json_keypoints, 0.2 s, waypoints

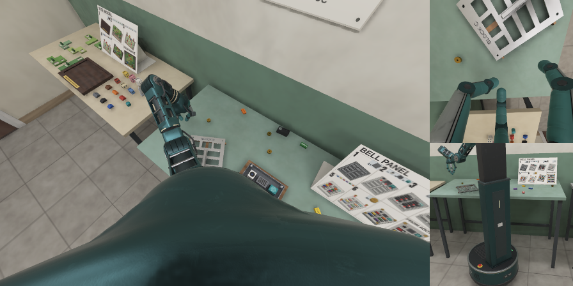R 582 95 1027, -1 0 -100, -20 98 0, 56, tips 0 -15 152, 70 40 153, -12 7 152. Base. Head -7 62. Camera 100 -7 1663, 46 -6 -88, -12 -99 0
{"arm": {"points": [582.5, 95.5, 1146.5, 589.2, 57.9, 1026.6, 574.0, 132.3, 1026.5], "thumb": [0.0, -14.5, 152.4], "index": [69.8, 40.3, 152.8], "middle": [-11.9, 6.9, 152.3]}, "base": [0.0, 0.0, 0.000], "head": [-0.117, 1.082]}

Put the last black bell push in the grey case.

{"arm": {"points": [578.9, 94.3, 1148.6, 586.3, 56.9, 1028.6, 571.1, 131.2, 1028.5], "thumb": [0.0, -14.4, 152.4], "index": [69.9, 40.2, 152.0], "middle": [-11.3, 6.4, 152.4]}, "base": [2.1, 0.0, -0.022]}
